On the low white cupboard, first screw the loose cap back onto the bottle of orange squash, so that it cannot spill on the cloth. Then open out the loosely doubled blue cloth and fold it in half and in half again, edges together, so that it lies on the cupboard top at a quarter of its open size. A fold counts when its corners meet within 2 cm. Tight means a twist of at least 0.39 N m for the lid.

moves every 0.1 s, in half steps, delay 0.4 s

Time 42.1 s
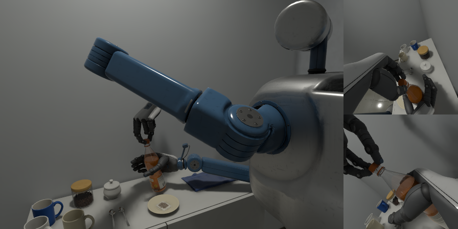C512 R457621505418512444443493582114t521499677i530634678m506635678r482635673l461636652e632637500 L466585510500600500566500576020t521456676i534416677m508413677r486439580l469441572e452490433

Ri503483499m501484497r498484498l499500500
Ri501483499m502484497r501484498l500506498
Ri499484497m501485495r502485497l502506498
Ri498484497m501485495r502485496l504507497
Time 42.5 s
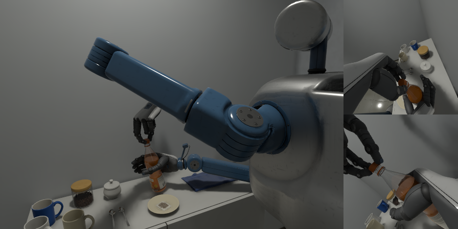C512 R457621505418512444443493582076t524517677i534613679m504614678r478612673l460625656e633637500 L466585510500600500566500576020t521456676i534416677m508413677r486439580l469441572e452490433

Ri498484496m501485494r502485495l504507497
Ri498485495m501486493r501486495
Ri498485494m500486493r501486494l501503499
hold
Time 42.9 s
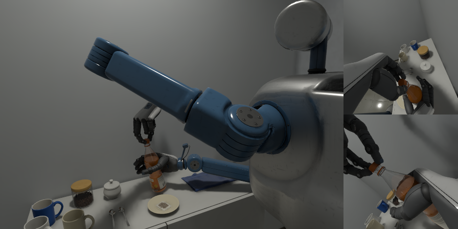C512 R457621505418512444443493582056t525518677i533593677m506596672r481595669l461630654e633638500 L466585510500600500566500576020t521456676i534416677m508413677r486439580l469441572e452490433

hold
Ri498486493m500488491r502487492l500497501
Ri499488494m500490493r501489494
Rt500502500i499492496m501490492r501490493
